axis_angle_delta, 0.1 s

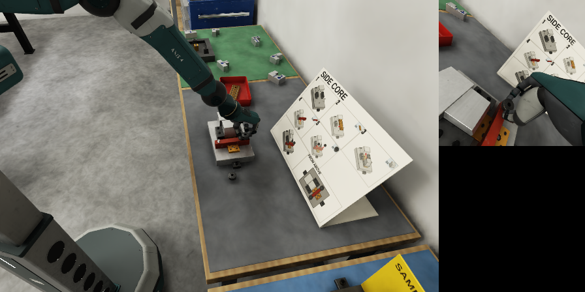R 398 -591 73, 5 1 -100, 42 -91 1, 12, tips 11 28 124, 19 65 126, 7 44 64. Base. Camera -272 -675 710, 67 18 -72, 26 -97 0

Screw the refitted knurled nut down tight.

position: 0.0 0.1 -0.1; rotation: 0.40 0.89 -0.22 0.1; gripper: 1.8; thumb: -0.1 -0.6 0.0; index: -0.3 0.6 0.0; middle: 0.0 0.0 0.2
base: 0.0 0.0 0.0
